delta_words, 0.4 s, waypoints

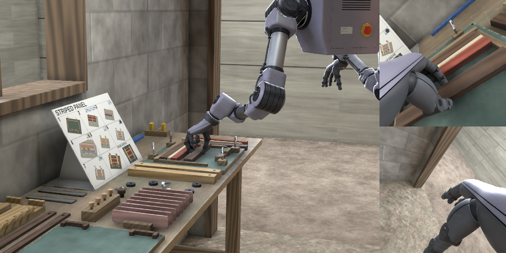R 681 360 2735, 0 100 0, -39 0 92, 96, tips 15 -12 123, 26 105 124, 5 106 125, -16 106 122, -40 102 103. L 37 558 2245, 0 100 1, 96 0 -28, 27, tips 14 -25 125, 22 -67 126, 5 -68 125, -12 -43 56, -28 -40 51. Base. Camera 597, 0 20 98, 100 -1 0

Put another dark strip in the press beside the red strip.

R right 0t500500500i500500500r500500500 L right 1 up 7 near 2 tipaway 4 cw 1 tipleft 15 open 3t500502499i500498500m500498500r500500500l500501500 B500500500
